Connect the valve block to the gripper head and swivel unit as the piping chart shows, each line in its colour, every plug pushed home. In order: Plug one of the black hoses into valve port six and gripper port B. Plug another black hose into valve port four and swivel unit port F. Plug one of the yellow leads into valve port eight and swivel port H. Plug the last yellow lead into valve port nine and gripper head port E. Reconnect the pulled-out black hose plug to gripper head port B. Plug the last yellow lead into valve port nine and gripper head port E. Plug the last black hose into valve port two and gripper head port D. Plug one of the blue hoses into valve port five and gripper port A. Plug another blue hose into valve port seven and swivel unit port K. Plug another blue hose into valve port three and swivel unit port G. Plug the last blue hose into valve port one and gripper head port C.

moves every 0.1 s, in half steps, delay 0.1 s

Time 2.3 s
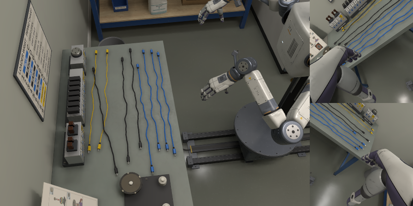C556 R571772569500600500401500488096t515488623i521606624m504606625r487607622l472604602e618764641 L565788460500600500599500511096t515512623i521394624m504394625r487393622l472396602e630773398

hold
Lm500502500
Li498500500m500519499r500511501l500502501
Li496500500m500544485r500542494l502524507
Li495500500m502554462r502563467l506554496
Lm502540457r503550448l507560468
Li498500500m502517470l505537455
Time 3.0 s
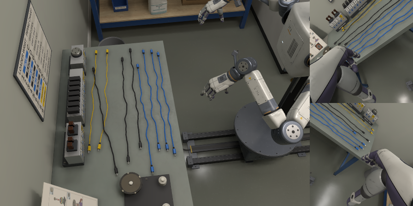C556 R571772569500600500401500488096t515488623i521606624m504606625r487607622l472604602e618764641 L565788460500600500599500512075t515512623i517395624m505448598r488451601l476439605e630773398

Ll501510465
Lm500501494l500500486
Lm500500495r500499495l500499495
Rm500498500 Ll501499497
Ri498500500m500481499r500489501l500498501 Lr500500498l501500498
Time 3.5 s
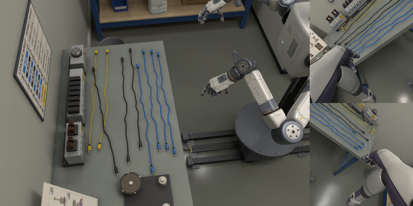C556 R571772569500600500401500488096t515488623i521606624m504606625r487607622l472604602e618764641 L565788460500600500599500512071t515512623i515395624m506457575r490460568l479461561e630773398

Ri496500500m500456485r500458494l502476507 Lr500500499l500500499
Ri495500500m502445462r502437467l506446496
Rm502460457r503450448l507440468
Ri498500500m502483470l505463455
Rl501490465
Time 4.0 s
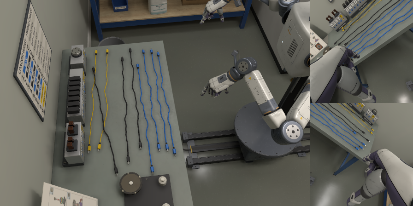C556 R571772569500600500401500488072t515488623i516604624m506545585r490540580l478541586e618764641 L565788460500600500599500512072t515512623i515394624m506457574r490460566l479461560e630773398

Rm500499494l500500486
Rm500500495r500501495l500501494 Lt500499500i500501500
L500498498498504500500t500488501i500511501
L501496496496508501500t500488501i500513501
L503492493493516504500t500485501i500515501
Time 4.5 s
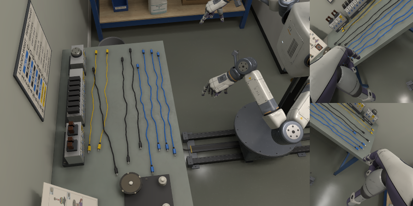C556 R571772569500600500401500488072t515488623i515606624m506543574r490540567l479539560e618764641 L565788460500600499600500510060t515505624i515402625m506457574r490460566l479461560e630773398

L502486491489524507500t500487500i500514500
L503484487486530510500t500487500i500513500
L503482487484532510500t500487500i500512500
L505482485482532510500t500488500i500512500
L505480485482534510500t500490500i500512500
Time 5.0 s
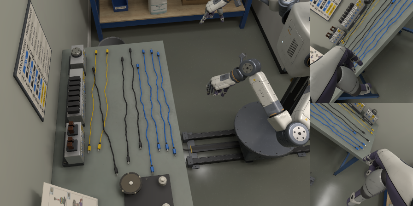C556 R571772569500600500401500488072t515488623i515606624m506543574r490540566l479539560e618764641 L566784457492599488599507486030t515485624i515423625m506457574r490460566l479461560e634770394

L504482483482534510500t500491500i500511500
L504482483482532510500t500491500i500504500
L504480483482532512500t500497500i500504500
L504478483483532514500t500496500
L506478480481530515500t500495498i500507498
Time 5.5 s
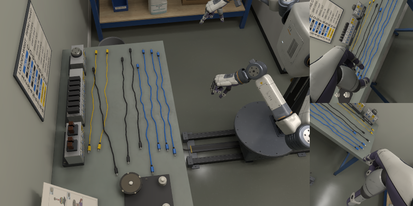C556 R571772569500600500401500488072t515488623i515606624m506543574r490540566l479539560e618764641 L566779452476594477589512456012t515473625i516435625m506457574r490460566l479461560e641767389

L505478478481528515500t502480494i503520493m500500498r500500498l500500498
L505476476479528517500t500494498i500506498m500499500r500500499l500500499
L507476476477526518500t501488496i502511496m500500498r500499498l501500498
L506474474476524518500t499509503i498488504m500500501r500500501l501500501
L506472474474520521500
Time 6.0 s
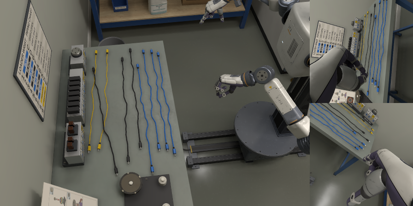C556 R571772569500600500401500488072t515488623i515606624m506543574r490540566l479539560e618764641 L567772446456584468573513433000t516460621i517448622m506456573r490460564l479461558e650764384

L506470472472518521500m500500502
L506470472472514519500
L504470472471510517500
L504472472469508518500
L502476475473506515500
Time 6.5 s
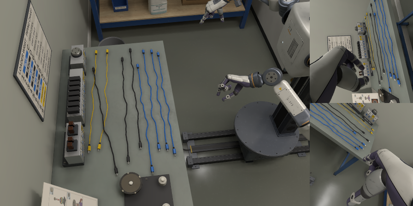C556 R571772569500600500401500488072t515488623i515606624m506543574r490540566l479539560e618764641 L568764438438565456562506422008t515470624i516437625m506456575r490460566l479461559e659760381

L502482483482504510500
L500490490491500506500
L499496496497500503500
L500500500
hold
hold
